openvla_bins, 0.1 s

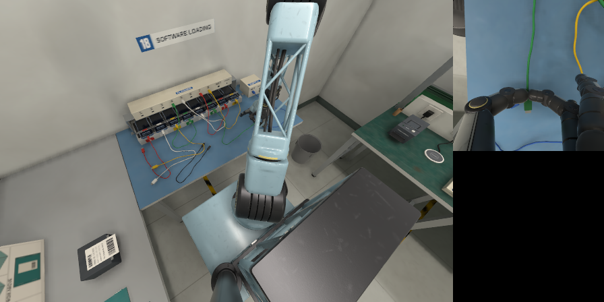R 184 -183 1039, -10 42 90, -66 -71 26, 0, tips 0 -12 158, 30 99 175, 0 8 161, -30 95 176. Base. Camera 1631, 0 -53 -85

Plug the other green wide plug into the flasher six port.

120 129 120 128 128 128 0 128 128 128 128 128 128 128 128 128 128 128 128 128 128 128
